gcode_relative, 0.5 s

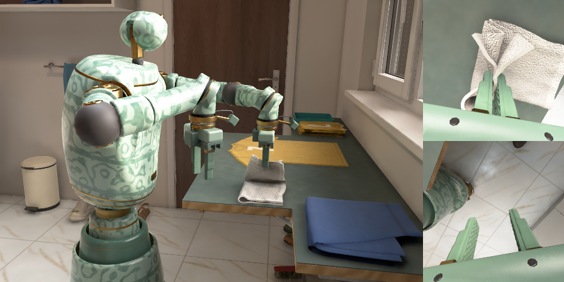R 387 -302 951, -1 0 -100, 71 -70 -1, 44. L 546 -10 891, 0 9 -100, -1 -100 -9, 5. Base. Camera 559 -1251 1289, -15 96 -26, 99 16 1

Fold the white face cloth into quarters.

T2 G91 G1 X-1.9 Y-49.8 Z-8.3 A1.6 B-0.4 C0.0 S0.0
